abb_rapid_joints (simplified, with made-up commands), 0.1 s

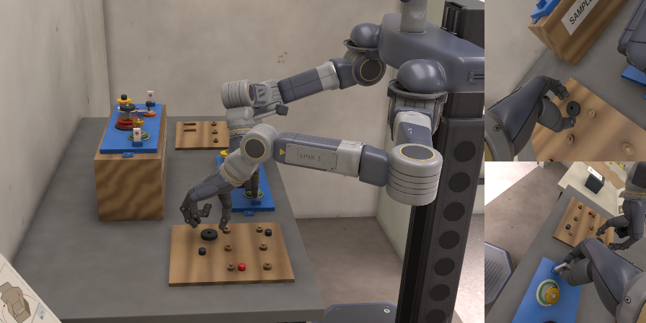R joints -6 74 -64 67 79 -83 -15, 434 153 40, -15 -16 -98, 8 98 -17, 0, tips 16 38 124, 16 56 125, 6 45 63, -10 43 56, -22 41 51. L joints 67 87 -89 91 84 -54 5, 549 299 40, 0 0 -100, -94 35 0, 44, tips 15 -17 124, 23 -76 125, 6 -77 125, -10 -40 66, -21 -39 59. Torso joints 487. Base. Camera 587 1461 693, -9 -91 -40, -100 9 2
T_ROB_R: MoveAbsJ [-6.4,74.1,-63.5,67.1,78.7,-82.9,-15.3], v10, fine, tool0;
T_ROB_R: g_MoveTo 0.0;
T_ROB_R: Set_thumb [15.8,37.9,123.6];
T_ROB_R: Set_index [16.1,55.5,125.1];
T_ROB_R: Set_middle [6.4,45.1,62.6];
T_ROB_R: Set_ring [-10.0,43.3,55.7];
T_ROB_R: Set_little [-21.8,41.5,50.9];
T_ROB_L: MoveAbsJ [66.7,86.8,-88.6,91.1,83.9,-54.5,4.8], v10, fine, tool0;
T_ROB_L: g_MoveTo 44.4;
T_ROB_L: Set_thumb [14.9,-17.1,124.2];
T_ROB_L: Set_index [23.3,-75.7,125.0];
T_ROB_L: Set_middle [6.2,-77.4,124.7];
T_ROB_L: Set_ring [-10.0,-40.2,65.5];
T_ROB_L: Set_little [-21.5,-38.8,58.9];
Set_torso [487.1];
Set_base [0.0,0.0,0.0];

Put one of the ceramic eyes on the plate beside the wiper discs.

T_ROB_R: MoveAbsJ [-0.1,69.0,-64.0,78.4,73.1,-75.9,-11.3], v500, fine, tool0;
T_ROB_R: Set_thumb [17.2,51.8,118.6];
T_ROB_R: Set_index [18.4,42.3,120.0];
T_ROB_R: Set_middle [6.4,45.1,62.4];
T_ROB_R: Set_ring [-10.1,43.6,55.4];
T_ROB_R: Set_little [-21.1,40.7,51.6];
T_ROB_L: MoveAbsJ [66.8,86.6,-88.7,91.2,83.8,-54.4,4.8], v10, fine, tool0;
T_ROB_L: g_MoveTo 46.1;
T_ROB_L: Set_thumb [14.9,-16.2,124.7];
T_ROB_L: Set_index [23.4,-76.8,125.5];
T_ROB_L: Set_middle [6.2,-77.6,125.2];
T_ROB_L: Set_ring [-9.8,-40.2,66.8];
T_ROB_L: Set_little [-21.5,-38.8,59.9];
